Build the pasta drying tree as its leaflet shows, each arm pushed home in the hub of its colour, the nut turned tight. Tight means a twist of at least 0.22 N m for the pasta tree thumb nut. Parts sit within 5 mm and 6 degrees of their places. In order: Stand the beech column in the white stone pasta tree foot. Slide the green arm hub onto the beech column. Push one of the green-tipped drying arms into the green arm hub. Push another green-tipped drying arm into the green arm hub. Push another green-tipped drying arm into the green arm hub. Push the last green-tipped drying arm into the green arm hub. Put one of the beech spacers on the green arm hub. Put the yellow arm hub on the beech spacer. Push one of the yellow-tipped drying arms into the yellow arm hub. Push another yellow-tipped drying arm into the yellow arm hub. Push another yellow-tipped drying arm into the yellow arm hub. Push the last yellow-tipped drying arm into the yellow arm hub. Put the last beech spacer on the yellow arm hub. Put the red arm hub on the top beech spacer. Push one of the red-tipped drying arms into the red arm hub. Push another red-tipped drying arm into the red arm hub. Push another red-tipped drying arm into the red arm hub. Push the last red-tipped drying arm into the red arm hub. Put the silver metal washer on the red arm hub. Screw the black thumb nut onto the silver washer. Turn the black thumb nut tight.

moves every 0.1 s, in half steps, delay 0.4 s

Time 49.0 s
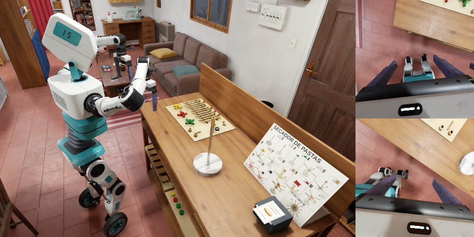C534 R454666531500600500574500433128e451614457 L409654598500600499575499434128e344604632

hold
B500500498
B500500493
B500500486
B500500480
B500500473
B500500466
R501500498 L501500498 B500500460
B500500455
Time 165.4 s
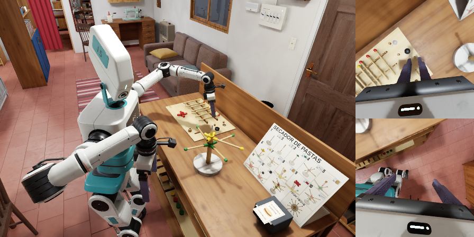C534 R475666386500600500490500401128e414614345 L559698561520598496501496400023e476633593

L469534619501478512500
L469534619501478512500
L470534617501478512500e499508502
L471536615501478512500
L474536610502478510497
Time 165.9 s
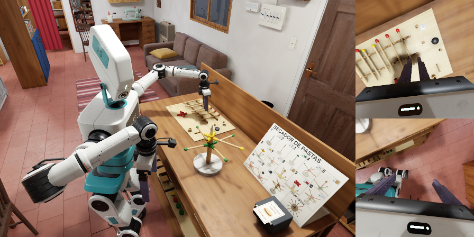C534 R475666386500600500490500401128e414614345 L550708594510599499523497403020e468639600

L478540585501482507497
L487540547501490503497
L496532521502496501497
L500520509
L500512504
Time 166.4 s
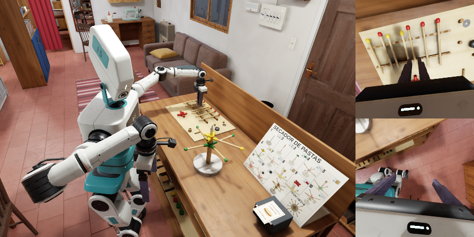C534 R475666386500600500490500401128e414614345 L541719625500600499543499410017e471644598

L501506503
hold
L500502500
hold
hold
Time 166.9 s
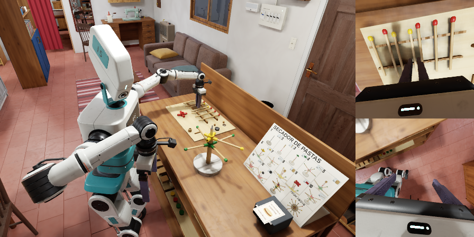C534 R475666386500600500490500401128e414614345 L541724627500600500544500410017e473646597

hold
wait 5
L500516500
L498534499
L499540497
L500536500
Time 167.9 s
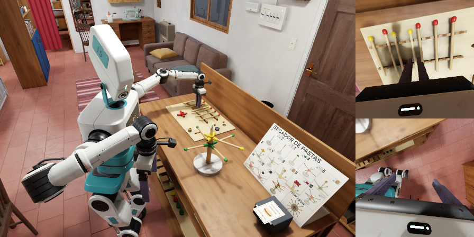C534 R475666386500600500490500401128e414614345 L541724627500600500544500410017e473646598

L500522500
hold
hold
L500500500500500500483
hold
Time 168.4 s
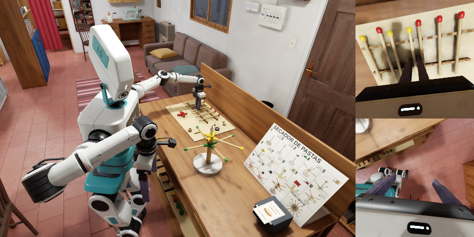C534 R475666386500600500490500401128e414614345 L541733627500600500544500410017e474650597

L500500500
hold
hold
hold
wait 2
L500472496
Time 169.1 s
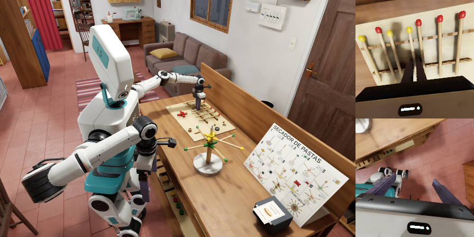C534 R475666386500600500490500401128e414614345 L541733627500600500544500410009e474650597

L498446490500504500500e487472509
L495448470502526501500e478468513
L490462448501550503500
L488470436499564502500
L488472427499568502500
L487472424499568502500
L488472425498570504500
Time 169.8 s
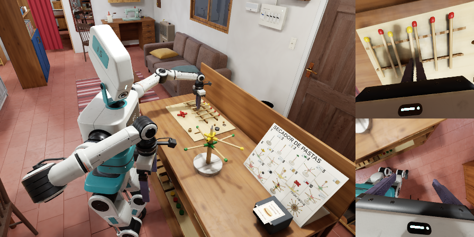C534 R475666386500600500490500401128e414614345 L540722620500600501525501403009e468644600

L488472425498570504500
L488472422499568502500e497486501
L488472422499568502500
L487472424499570502500
L488472425499570502500
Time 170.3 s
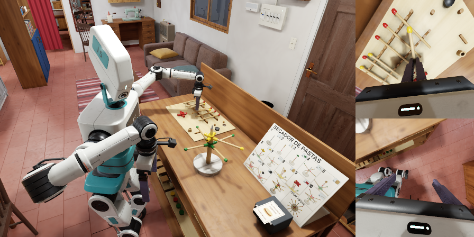C534 R475666386500600500490500401128e414614345 L537715602499600501465501406009e463643603

L488472425499568502500
L487472424499568502500
L487472424499568502500e515480487
L489472423499568502500e519476485
L488472425500568500500e521482484
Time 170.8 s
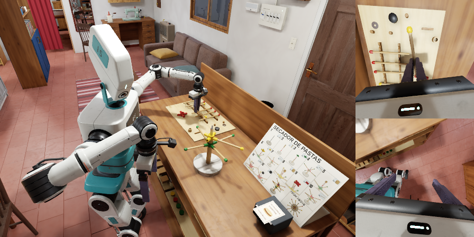C534 R475666386500600500490500401128e414614345 L534707580499600502414501449009e464640602

L488474425500570500500e522482482
L488472425499570502500
L489472423499568502500
L488472422500568500500
L488472425500570500500
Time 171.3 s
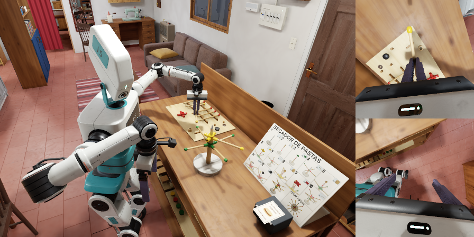C534 R475666386500600500490500401128e414614345 L530699557501600503402500521009e469634598

L488472425500570500500e527474469
L489474423500568500500
L488472422500568500500
L487472424499568502500
L488472425497570501500
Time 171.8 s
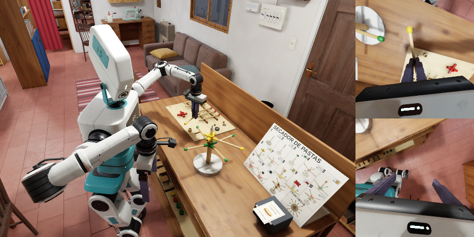C534 R475666386500600500490500401128e414614345 L527691535502600503437499578009e477629590

L489472423498570499500e527480455
L488472422500568500500e527478451
L488472422500568500500e528482449
L489476428498568499500e525486450
L495490439498558499500
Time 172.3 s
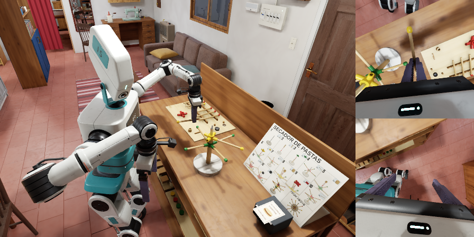C534 R475666386500600500490500401128e414614345 L524684516503600501493500600009e486623578

L499506453499542502500
L504520470499522502500
L505524485498508499500
L504518493
L504510496
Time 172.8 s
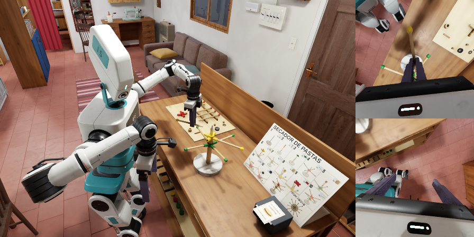C534 R475666386500600500490500401128e414614345 L522678496503600499551499586009e493621565

L501506498
L500504500
hold
hold
hold
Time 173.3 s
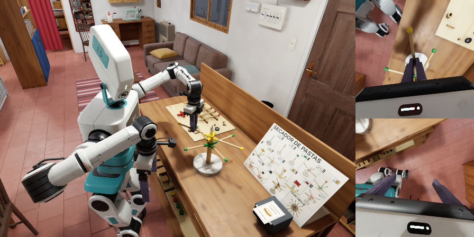C534 R475666386500600500490500401128e414614345 L523683493503600498557500582009e495623564

L506498501500502500500
L511498501500504500500
L510500498
L509500496
L506500496
L504502497
